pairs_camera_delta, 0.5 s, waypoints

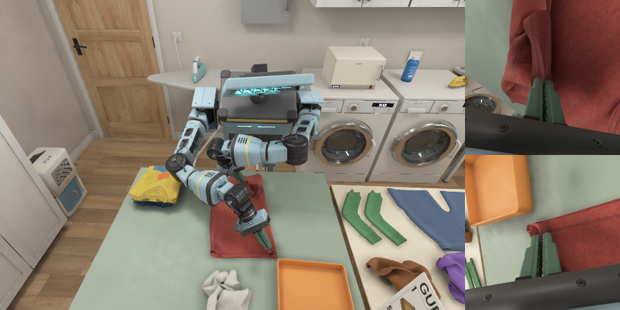R 124 321 938, 52 85 9, -81 46 36, 4. L 44 116 1173, 52 67 53, -86 41 32, 3. Base. Camera 869, -1 -78 -62

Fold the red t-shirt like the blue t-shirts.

R: position x=-3 y=+5 z=+5 rotation rx=-0.3 ry=-1.0 rz=+1.3 grip=+2 | L: position x=-1 y=+12 z=+9 grip=+3 | base forward=+0 left=+0 turn_left=+0.0
